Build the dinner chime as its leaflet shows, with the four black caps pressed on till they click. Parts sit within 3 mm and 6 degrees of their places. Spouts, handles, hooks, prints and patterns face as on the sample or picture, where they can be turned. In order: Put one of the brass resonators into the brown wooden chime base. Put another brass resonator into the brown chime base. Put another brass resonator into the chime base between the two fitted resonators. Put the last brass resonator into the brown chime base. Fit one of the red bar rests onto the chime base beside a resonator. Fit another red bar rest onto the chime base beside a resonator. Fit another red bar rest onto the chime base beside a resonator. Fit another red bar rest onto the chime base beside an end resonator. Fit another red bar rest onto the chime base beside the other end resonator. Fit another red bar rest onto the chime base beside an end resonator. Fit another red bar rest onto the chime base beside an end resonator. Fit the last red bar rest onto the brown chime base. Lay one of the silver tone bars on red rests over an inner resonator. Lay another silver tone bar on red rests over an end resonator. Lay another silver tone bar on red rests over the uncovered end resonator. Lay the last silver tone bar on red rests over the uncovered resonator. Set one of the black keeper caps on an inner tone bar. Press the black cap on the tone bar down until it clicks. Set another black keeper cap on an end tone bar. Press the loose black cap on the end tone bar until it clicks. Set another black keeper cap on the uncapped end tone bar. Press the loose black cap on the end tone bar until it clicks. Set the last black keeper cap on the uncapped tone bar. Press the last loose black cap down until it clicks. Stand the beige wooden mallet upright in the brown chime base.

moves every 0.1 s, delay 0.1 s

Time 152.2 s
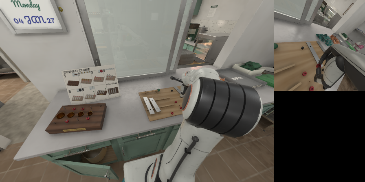C539 R596632401504600504562495578005t524546654i526583656m509563595r486560584l469558576e538535279

R449488487499489502500
R449490487499489502500
R447491486499489502500
R447493486499490502500
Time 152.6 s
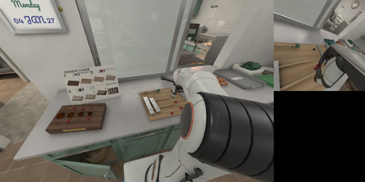C539 R574627396504600504549495587005t524546654i526583656m509563595r486560584l469558576e533534266

R447495487499489502500
R447498487499489501500
R447499487500489501500
R446500486500489502500
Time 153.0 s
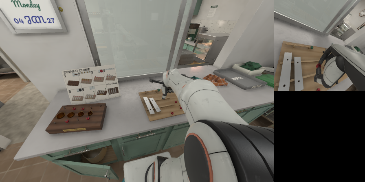C539 R552626390503600504535495594005t524546654i526583656m509563595r486560584l469558576e532535254

R447500486499489502500
R448500487499490502500
R447499487499490502500
R448500487499489502500
